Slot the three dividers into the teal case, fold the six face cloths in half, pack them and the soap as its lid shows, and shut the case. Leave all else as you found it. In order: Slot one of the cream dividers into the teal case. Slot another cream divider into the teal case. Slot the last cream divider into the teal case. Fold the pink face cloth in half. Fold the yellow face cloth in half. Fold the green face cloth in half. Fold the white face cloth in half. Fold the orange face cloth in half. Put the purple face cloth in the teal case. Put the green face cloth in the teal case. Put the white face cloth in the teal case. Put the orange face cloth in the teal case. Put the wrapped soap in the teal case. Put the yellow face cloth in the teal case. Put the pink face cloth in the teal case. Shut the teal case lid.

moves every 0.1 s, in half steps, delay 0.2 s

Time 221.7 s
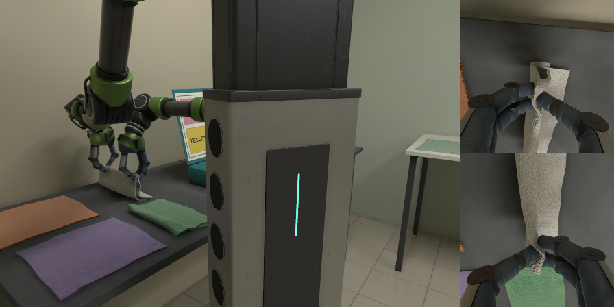C513 R419581499501600501563498577000t500494641i512509644m488508644e507512476 L381581529499600499563502578000t500507642i512490644m488490645e424515448

R476528468 L476528468
R476528468 L475526466
R475526466 L475526466
R475522466 L475524466
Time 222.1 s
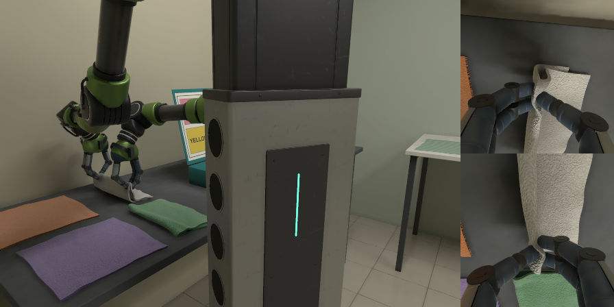C513 R414586493502600501563498577000t500494641i512509644m488508644e502509475 L377586524499600499563502578000t500507642i512490644m488490645e422515446

R481518470 L479518471
R485510477 L485510477
R494506485 L492504486
hold
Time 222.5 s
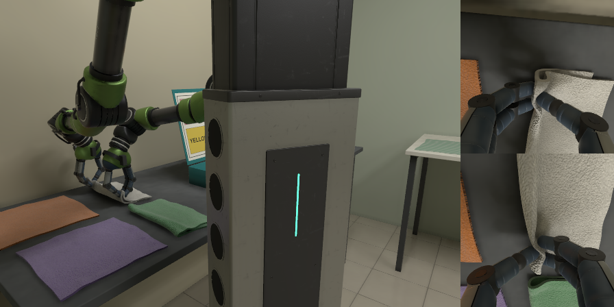C513 R410590488502600501563498577000t500494641i512509644m488509644e497506474 L373591518499600499563502578000t500507642i512490644m488490645e421515444

L501498498
hold
hold
R501496498t500516491i500485493m500486493 L501498498t500483490i500515493m500516492
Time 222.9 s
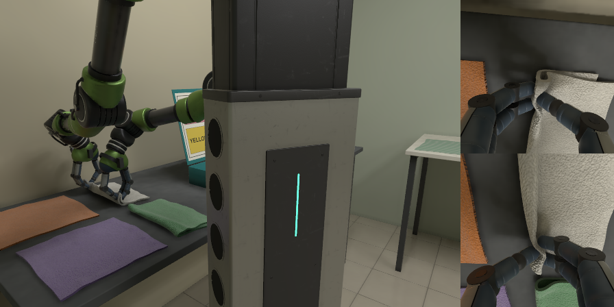C513 R409591487501600501563498577000t500494641i512509644m488509644e497506474 L372591517499600498563502578000t500507642i512490644m488490645e420515444

R501496496t500498499i500501499m500502499 L499496496t500501499i500499499m500500499
R498496494t500477504i500520502m500520502 L498496494t500522503i500481502m500481501
R498496494t500470504i500527502m500527502 L498494494t500529504i500474502m500475502
R498494494t500472504i500525502m500525502 L498494494t500528504i500475502m500476502
Rt500486501i500513501m500513501 L498494494t500514501i500487500m500487500
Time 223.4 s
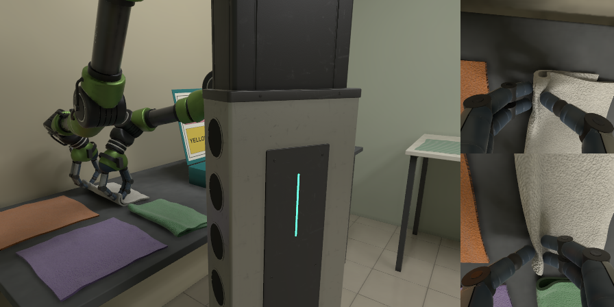C513 R408591486501600501563498577029t500476644i512523646m488523646e496505474 L371591517499600499563502578030t500524644i512477646m488476646e420516443

R501494496i500505500 Lt500504500i500495500m500495500
R500492494i500501500 L500492494m500499500
R501476496 L501478496
R501460498 L501460498
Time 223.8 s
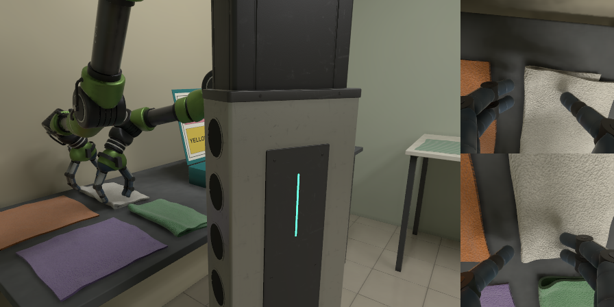C513 R408590486501600501563498577056t500463646i512536647m488536647e496505473 L371590516499600499563502578056t500537645i512464646m488464647e420516443

R502446499 L502446499
R504444501 L501442496
R507446508502500501500 L495440475501500504500
R511450516503500503500 L485444448500500506500
